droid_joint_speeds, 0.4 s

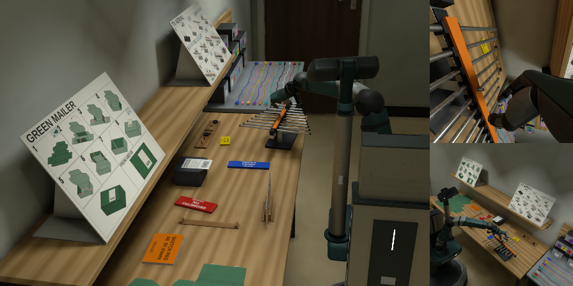R joints -44 15 84 31 -55, 532 431 174, 63 -7 -77, 9 100 -2, 15, tips 15 26 124, 15 68 125, 6 44 74. Torso joints 319. Base. Camera -1473 217 1025, 86 23 -45, 23 -97 -7

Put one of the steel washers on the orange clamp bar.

[0.00, -0.01, 0.00, 0.00, 0.00, 0.74, 0.002, -0.023, 0.005, -0.003, 0.029, 0.005, 0.000, 0.000, 0.000, 0.000, 0.000, 0.000, 0.000]
